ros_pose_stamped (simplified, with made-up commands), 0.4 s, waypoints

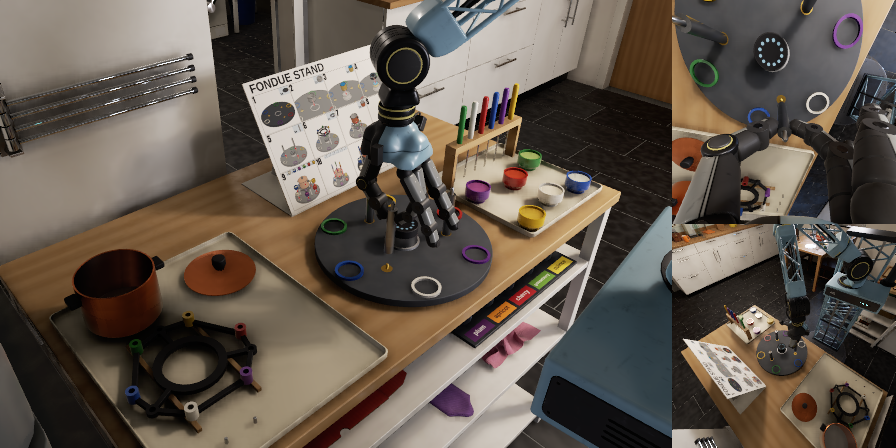R 573 -76 150, -4 1 -100, -99 -10 3, 11, tips 0 -18 175, 30 106 172, 0 16 177, -30 98 175. Camera 71 637 727, 55 -61 -57, -74 -67 0
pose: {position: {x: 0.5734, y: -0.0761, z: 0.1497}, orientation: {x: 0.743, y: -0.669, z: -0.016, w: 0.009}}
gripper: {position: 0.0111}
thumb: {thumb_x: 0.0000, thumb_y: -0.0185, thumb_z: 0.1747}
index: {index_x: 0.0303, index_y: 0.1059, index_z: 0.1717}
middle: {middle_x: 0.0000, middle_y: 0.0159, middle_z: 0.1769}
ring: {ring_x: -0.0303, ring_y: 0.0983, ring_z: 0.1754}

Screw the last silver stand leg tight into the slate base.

pose: {position: {x: 0.5732, y: -0.0769, z: 0.1341}, orientation: {x: 0.749, y: -0.662, z: -0.015, w: 0.009}}
gripper: {position: 0.0000}
thumb: {thumb_x: 0.0000, thumb_y: 0.0016, thumb_z: 0.1657}
index: {index_x: 0.0303, index_y: 0.1080, index_z: 0.1702}
middle: {middle_x: 0.0000, middle_y: -0.0157, middle_z: 0.1609}
ring: {ring_x: -0.0303, ring_y: 0.0989, ring_z: 0.1750}
